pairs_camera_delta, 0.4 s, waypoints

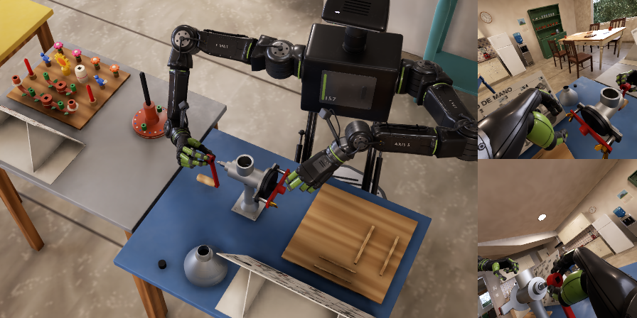R -95 -3 1897, 84 40 -36, -49 30 -82, 21, tips 16 28 124, 24 62 125, 6 65 125, -10 43 56, -22 42 51. L 161 57 1710, -31 40 86, 73 -48 49, 34, tips 15 -22 124, 24 -71 125, 6 -71 125, -10 -40 66, -21 -39 60. Base. Camera 2475, -3 -60 -80

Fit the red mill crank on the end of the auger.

R: position x=+3 y=-4 z=-1 rotation rx=-0.9 ry=+0.0 rz=-1.2 grip=-14 thumb thumb_x=+4 thumb_y=+29 thumb_z=-10 index index_x=-2 index_y=-15 index_z=-5 middle middle_x=+0 middle_y=-12 middle_z=-5 ring ring_x=-1 ring_y=-1 ring_z=+0 little little_x=+1 little_y=-1 little_z=+1 | L: position x=+0 y=+0 z=+0 grip=-1 thumb thumb_x=+0 thumb_y=+0 thumb_z=+0 index index_x=+0 index_y=+1 index_z=+0 middle middle_x=+0 middle_y=+0 middle_z=+0 little little_x=+0 little_y=+0 little_z=+0 | base forward=+0 left=+0 turn_left=+0.0
